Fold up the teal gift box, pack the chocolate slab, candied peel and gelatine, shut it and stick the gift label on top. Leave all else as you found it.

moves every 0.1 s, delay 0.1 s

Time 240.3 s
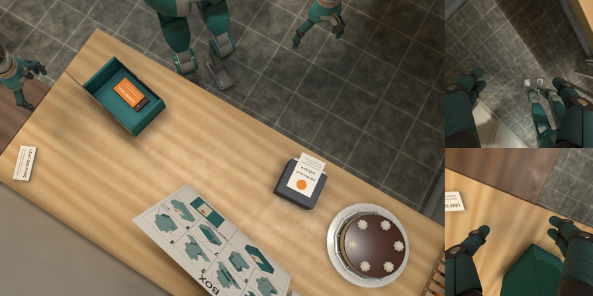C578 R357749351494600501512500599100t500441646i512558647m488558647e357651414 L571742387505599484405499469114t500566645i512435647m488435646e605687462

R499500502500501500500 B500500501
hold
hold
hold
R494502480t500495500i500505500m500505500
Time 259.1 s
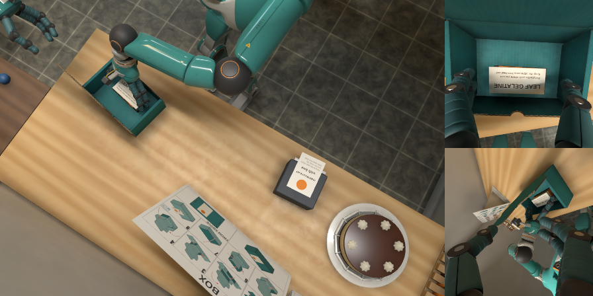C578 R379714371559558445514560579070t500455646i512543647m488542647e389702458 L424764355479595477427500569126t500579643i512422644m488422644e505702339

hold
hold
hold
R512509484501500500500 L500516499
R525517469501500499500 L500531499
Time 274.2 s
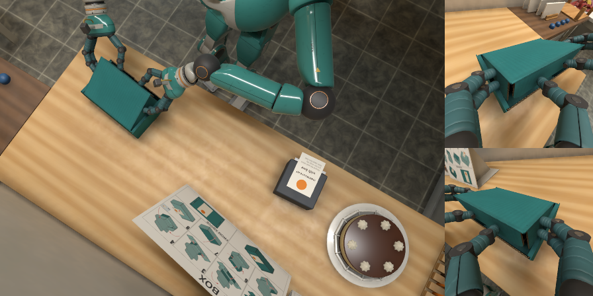C578 R410751371505558419402519507065t500459646i512541647m488539647e393734489 L442753346420558489474482595064t500538645i512455646m488460647e559714326

R503505499502499504500t500502500 L499505503497500497500t500499500i500506500m500501500
R504507500503499506500t500502500i500489499 L499507503495500496500t500501500i500505500
R504508501504499507500i500488499 L500508503495500495500m500499500
R504508501504499507500 L500508503495500495500i500504500
R504508501504500507500t500502500 L500508503494499495500t500501500
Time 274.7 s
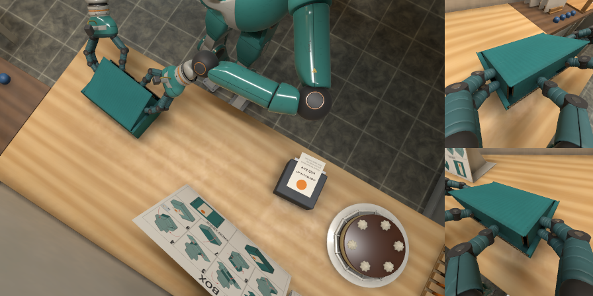C578 R411754372500563422401510507065t500459645i512541647m488540647e393734487 L443755347423562484473491596064t500539645i512455646m488460647e555715326

R503508500503500506500 L501509503495499495500i500505500m500499500
Lt500498500i500507500m500501500
L501507502501500498500t500495500i500510500m500502500
R502503499501499501500m500501500
hold
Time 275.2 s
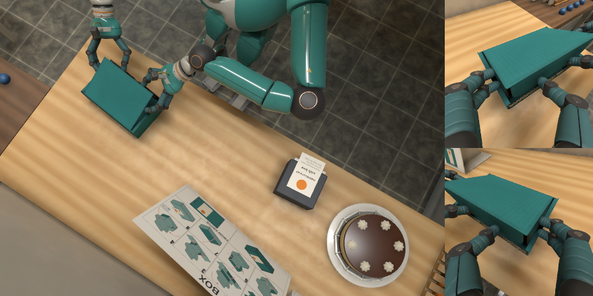C578 R411756372496565424400503508063t500459645i512540647m488539647e393734486 L443756347426564479472499596065t500539645i512454646m488460646e553715326

Lt500497499i500509500
R501499501503500499500m500502500 Lt500498499i500508500
R500495504505500499500 Lt500500499i500507500m500500501
Rt500499500m500501500 Lt500501500
R501496500501499500500i500493499 Lt500499500
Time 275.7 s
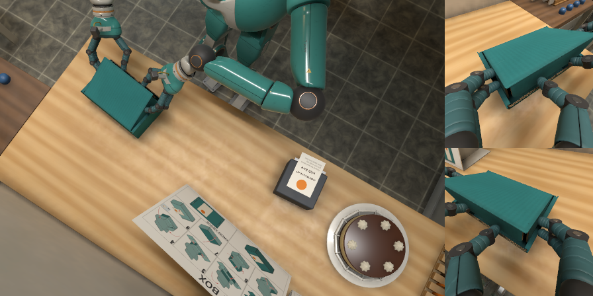C578 R411755374495568427400503509061t500460645i512536646m488540647e392732485 L443756347426564479472499596065t500539645i512454646m488460646e553715326

Ri500495499 Lt500497500i500509500m500501500
Ri500496499 Lt500496500i500510500m500502500
R500500500500500500500 L500500500500500500500
Ri500497500
Ri500498500 Lt500496500i500510500m500502500
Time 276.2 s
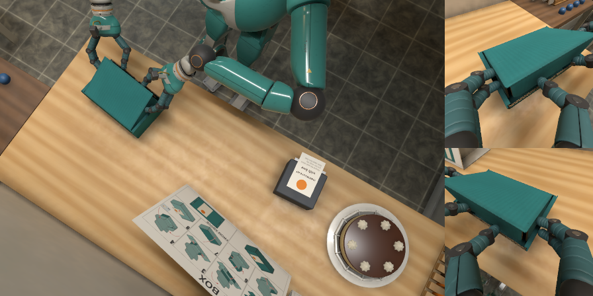C578 R411755374496569427400503509062t500459645i512536646m488540647e392732485 L443756347426564479472499596063t500539645i512455647m488461647e553715326

Ri500499500 L499500500m500503500
Ri500499500 Lm500502500
Ri500500501 Li500508500m500501500
R499496500504500500500i500501500 L499502500t500498500m500499500
R499490502509500500500 L499504501501500499500t500499500i500507500
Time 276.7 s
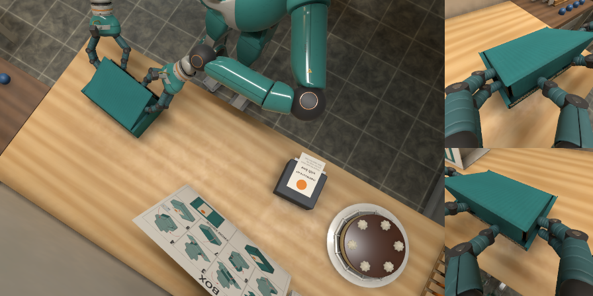C578 R411754374496570429400503509063t500459645i512537647m488540647e391731484 L443756347426564479472499596062t500539645i512455647m488463647e553715326

R498485503513500499500i500501500 L500505501i500506500
R498485503514501499500i500502500 L500506501502500499500m500498500
R498484502515501499500 Lt500500501i500505500
R498483500517501499500i500502500
R491484491515501499500
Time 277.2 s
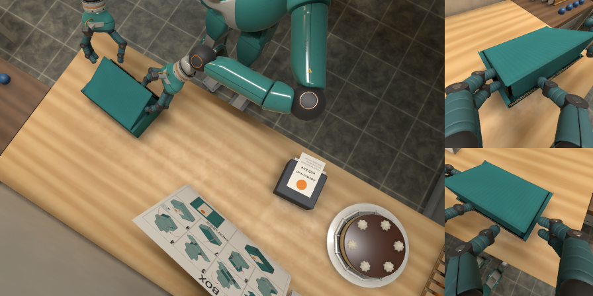C578 R410745376497586449401503511064t500459645i512539647m488540647e388718472 L443756348426564480472498596063t500539646i512455647m488462646e553715326

R481488481511501500500
R483500483506500500500 L504503501
R493512493 L510498501i500505500
R499519501 L518485495501499499500
R501523503 L525468486t500499499i500503500m500501500
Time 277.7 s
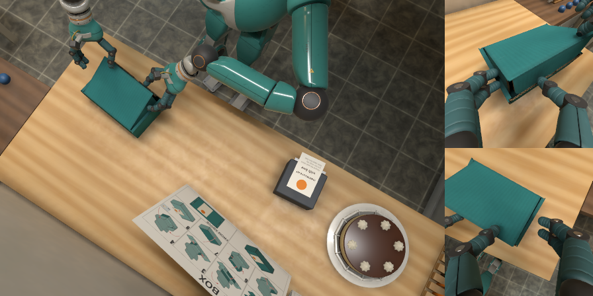C578 R405747371498591459401503512064t500459645i512540647m488540647e389715464 L447753347427565480472497596062t500539646i512459647m488461647e557712326

R501522502 L527465481501499500500t500492498i500507499m500506499
R502523502 L525470479503497501500t500495500i500505500m500505500
R501523502 L519480480507493503500t500488500i500512500m500512500
R501523501 L514491481510489505500t500490501i500512501m500511501
R501516501 L512498482512488505500t500495500i500511500m500510500
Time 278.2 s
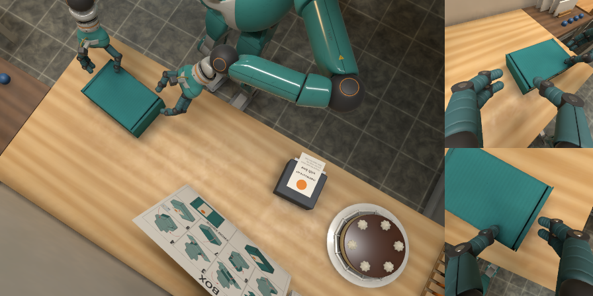C578 R405759372497591458401502512064t500459645i512540647m488540647e390721467 L459740337426564479463487592040t500528646i512470647m488471647e573699327

Rt500502500i500498500m500498500 L511500481512487505500t500496500i500505500m500505500e517495505
R498491503501501500500t500510501i500490500m500490500 L511500480512487506500t500492498i500506499m500506499
R496471504t500512501i500488500m500488500 L511500481511487506500t500499500i500501500m500501500
R497470502t500512500i500488500m500488500 L507500488507492503500t500500501i500501500m500501500
Rt500512500i500488500m500488500 Lt500503501
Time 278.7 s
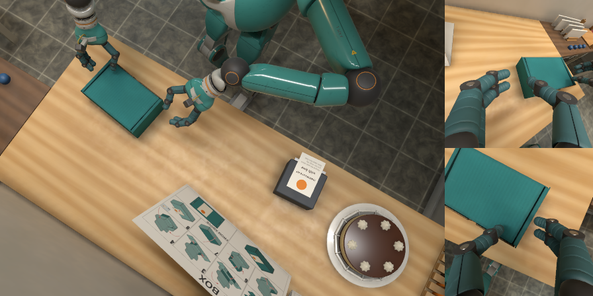C578 R405750373497591458401503513043t500469646i512529647m488530647e389716467 L464740327425562475447466578029t500523645i512477647m488477646e581697330

Rt500506498i500495499m500495499 Lt500501500
Rt500501500i500499500m500499500
Rt500504499i500497499m500497499
Rt500516495i500487497m500488497 L500500500
Rt500503500i500497500m500496500
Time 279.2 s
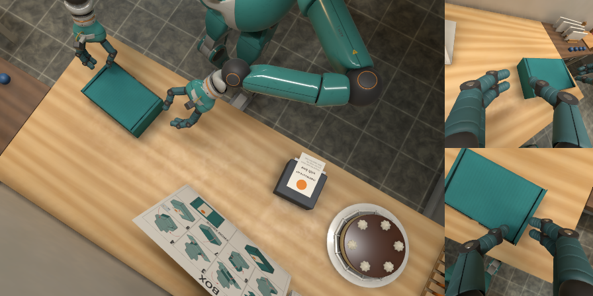C578 R405751373497591458401503513025t500479644i512521646m488522646e389716467 L464740327425562475446466577030t500524645i512477647m488477646e581697330

Rt500509497i500492498m500492498
R496498504501503499500t500493503i500504502m500503502 L502500497502498501500
R491496510502507499500 L505500493505495502500
R487494514503508499500 L507500490506493503500
R487494515503509498500 L508500489506492504500
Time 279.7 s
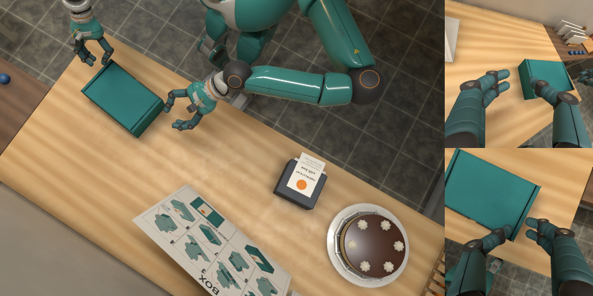C578 R401749376495592461402504521024t500479645i512520647m488520647e388715469 L466740324425561474443461572030t500524645i512477647m488477646e583697330

R482495519503512498500 L509499487508490504500
R475498526505515497500 L510500484511489505500
R472499529506517496500 L510500481512488506500
R471499530506518496500 L511500480512487505500
R470498530506518497500 L511499481511487505500
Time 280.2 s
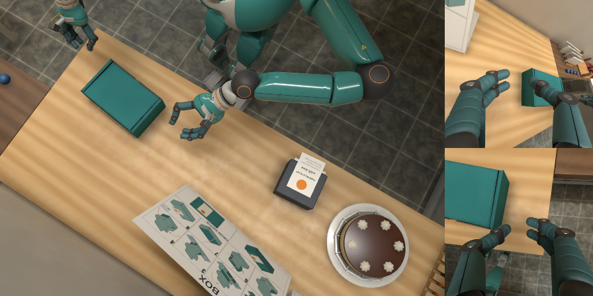C578 R389747391491595471412507548025t500478646i512520647m488520647e386711479 L471739315426560470434443549030t500524645i512477647m488477646e589696333

R470499530506517496500 L512500481511486506500
R471499530506517496500 L511500481512487506500
R471499529505518497500 L511500480512487506500
R471499529506518497500 L511500481512487506500
R471499530506517496500 L511500481512487505500
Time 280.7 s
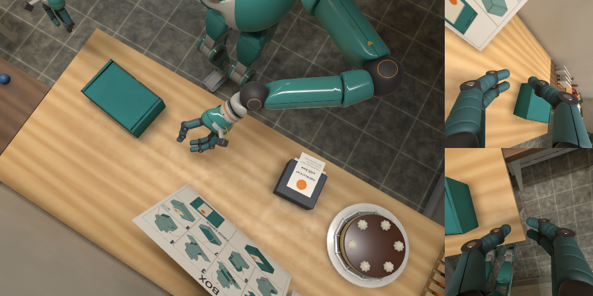C578 R373747408490598484433506574025t500478646i512520647m488520647e385707489 L477739305428559465433428518030t500524645i512477647m488477646e593694335

R470499530506517496500 L511499481511487505500e505494503
R470499530506518497500 L511500481511487505500e505494503
R470499529506518497500 L511500481512487506500
R471498529505517497500 L511500480512487506500
R480499520504512498500 L511500481512487505500
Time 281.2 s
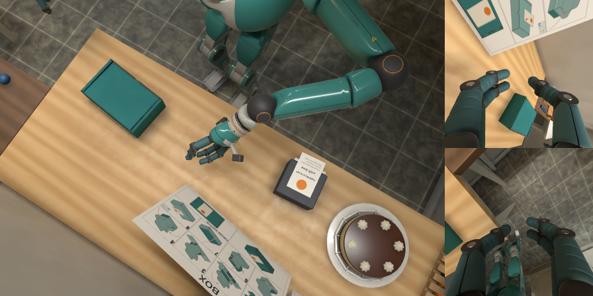C578 R357746425494600496461501592025t500478646i512520647m488520647e385703495 L483739294431560461440421485030t500524645i512477647m488477646e595692337

R491500509502505499500 L511499481511487505500
L508499486508491504500
hold
hold
hold
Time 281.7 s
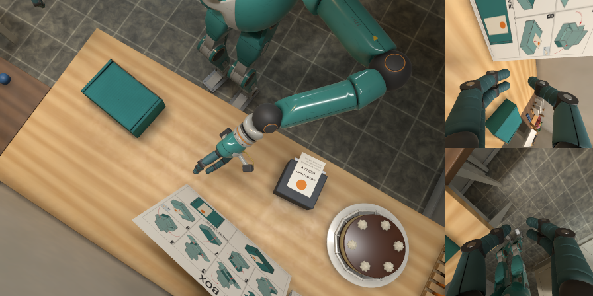C578 R355746427495600498466500594025t500478646i512520647m488520647e385703496 L486739289433562459447421468030t500524645i512477647m488477646e596692337

L500501500
hold
B499500505
B497499516
B495498530
B493497544
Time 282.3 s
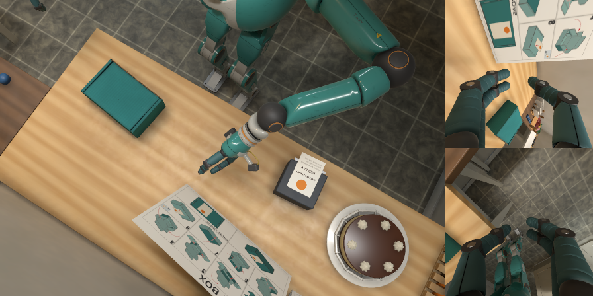C578 R357746421495600498461500592025t500478646i512520647m488520647e383703491 L494739288435562456449421466030t500524645i512477647m488477646e601692342

B491497556
B490496565
B489496570
B488495573
R500500500 B488495573
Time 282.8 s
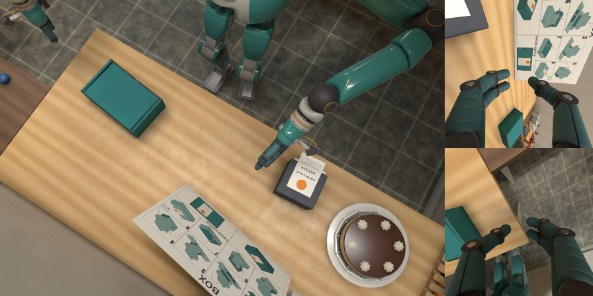C578 R371746389496600497440500580025t500478646i512520647m488520647e380703464 L536739294447562442459421454030t500524645i512477647m488477646e627692372

B489495569
B490496562
B492497553
B493498542
B495499528
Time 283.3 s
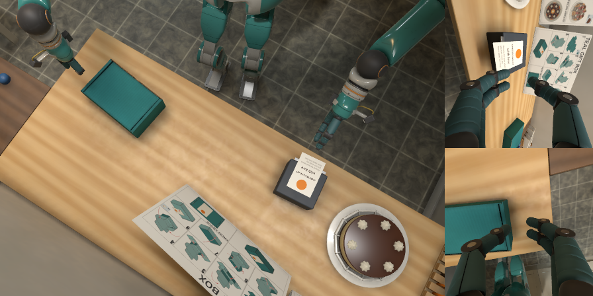C578 R390746365497600496424500565025t500478646i512520647m488520647e382703439 L572739309461561431470421447030t500524645i512477647m488477646e643692404

L500500500 B498499514
hold
hold
hold
hold
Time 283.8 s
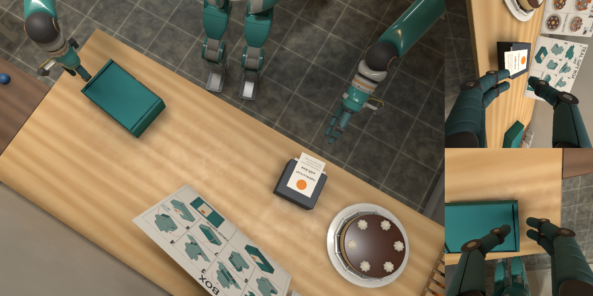C578 R392746362497600496422500563025t500478646i512520647m488520647e382703436 L575739310463562430471421446030t500524645i512477647m488477646e644692408

hold
hold
hold
L499512500
L497525500
L497530499500499500500
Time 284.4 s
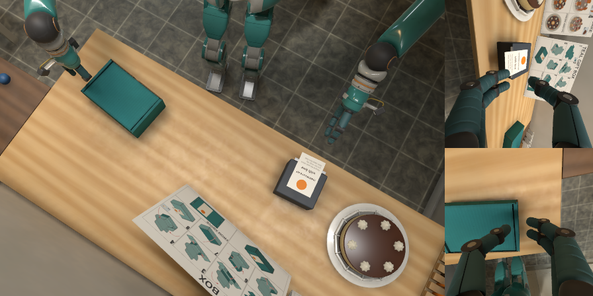C578 R392746362497600496422500563025t500478646i512520647m488520647e382703436 L575744311463562431471421446030t500524645i512477647m488477646e644695407

L497527499
L498516500
L499506500
L500500500
hold
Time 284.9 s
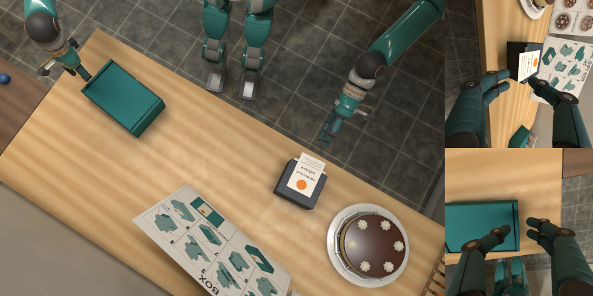C578 R392746362497600496422500563025t500478646i512520647m488520647e382703436 L574752310464561430471421446030t500524645i512477647m488477646e644701406

hold
hold
L500499501
hold
L500499500
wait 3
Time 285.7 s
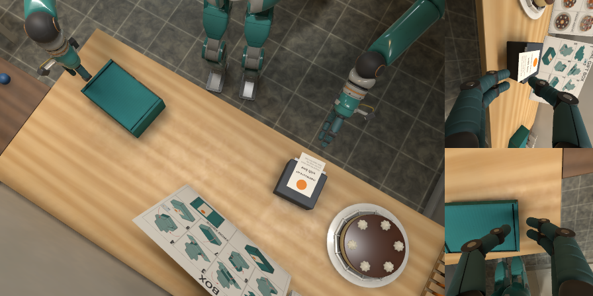C578 R392746362497600496422500563025t500478646i512520647m488520647e382703436 L574751311464562430471421446030t500524645i512477647m488477646e644700406

L495513490
L490524480
L490520479
L492508483
L493502487
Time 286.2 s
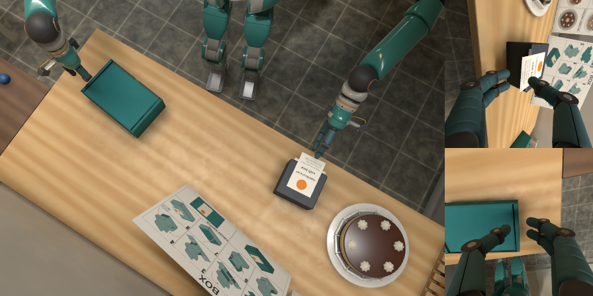C578 R392746362497600496422500563025t500478646i512520647m488520647e382703436 L570758302463562430471421446030t500524645i512477647m488477646e639710400

L493502487
L494502486
L494502487e491503489
L496501492
hold
